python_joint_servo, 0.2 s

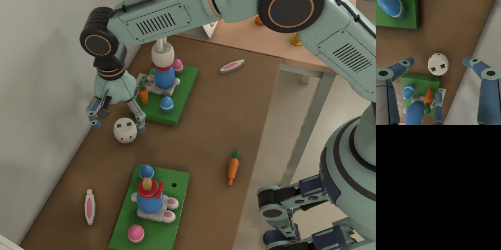R joints 9 33 72 2 65 31, 569 -86 87, 0 0 -100, 76 -65 -1, 106, tips 0 -61 147, 53 31 147, -53 31 147. Torso joints 180. Base. Camera 434 507 807, -3 -61 -79, -100 5 0
arm.servo_j([0.151, 0.573, 1.248, 0.034, 1.139, 0.546])
arm.gripper.move(0.106)
arm.move_thumb(0.000, -0.061, 0.147)
arm.move_index(0.053, 0.031, 0.147)
arm.move_middle(-0.053, 0.031, 0.147)
torso.move(0.180)
base.move(0.000, 0.000, 0.000)

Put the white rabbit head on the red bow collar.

arm.servo_j([0.148, 0.577, 1.265, 0.032, 1.113, 0.548])
arm.gripper.move(0.107)
